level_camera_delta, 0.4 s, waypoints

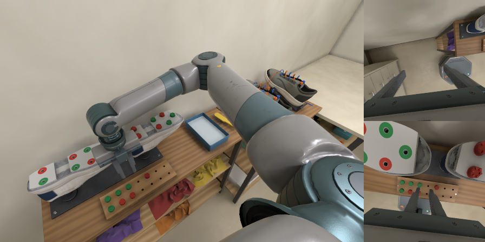R -195 542 299, 0 100 0, 81 0 58, 31. L -648 355 -65, 0 100 0, 83 0 55, 128. Base. Head -33 44. Camera 651, 0 69 72, 100 0 0

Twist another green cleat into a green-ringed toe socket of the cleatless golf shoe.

R484578486500471500500 L500500500 B500500500
